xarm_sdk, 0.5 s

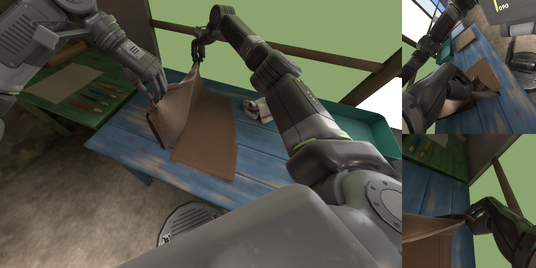R 730 -281 968, 0 0 -100, 94 35 0, 0, tips 17 50 120, 24 59 126, 4 54 123, -13 52 122, -27 54 109. L 430 -17 1064, 0 1 -100, 61 79 1, 0, tips 18 -49 120, 16 -61 125, 4 -57 123, -13 -55 121, -28 -56 109. Base. Head -22 52. Camera 99 -29 1334, 51 -23 -83, -37 -93 3
right.set_servo_cartesian([730.2, -281.1, 968.3, -179.8, 0.0, 110.5])
right.set_gripper_position(0)
right.move_thumb(17.1, 49.5, 119.6)
right.move_index(24.4, 59.1, 125.9)
right.move_middle(4.1, 54.3, 122.7)
right.move_ring(-12.6, 51.7, 121.9)
right.move_little(-27.5, 53.6, 109.3)
left.set_servo_cartesian([430.1, -16.6, 1064.4, 179.7, -0.1, 142.4])
left.set_gripper_position(0)
left.move_thumb(17.5, -49.2, 119.5)
left.move_index(15.9, -60.9, 125.2)
left.move_middle(4.1, -56.7, 123.3)
left.move_ring(-12.8, -54.9, 121.5)
left.move_little(-27.7, -56.4, 109.3)
base.move(0.0, 0.0, 0.0)
head.move(-21.9, 52.0)

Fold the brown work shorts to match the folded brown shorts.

right.set_servo_cartesian([730.1, -280.7, 968.7, -179.8, 0.0, 110.8])
right.move_thumb(20.6, 75.0, 103.6)
right.move_index(19.1, 34.4, 114.7)
right.move_middle(4.1, 49.1, 119.9)
right.move_little(-27.4, 53.5, 109.3)
left.set_servo_cartesian([436.5, -10.1, 1064.8, 179.6, -0.1, 142.4])
left.move_thumb(20.5, -73.0, 104.1)
left.move_index(19.4, -37.8, 115.2)
left.move_middle(4.7, -50.6, 120.3)
left.move_ring(-12.8, -54.8, 121.4)
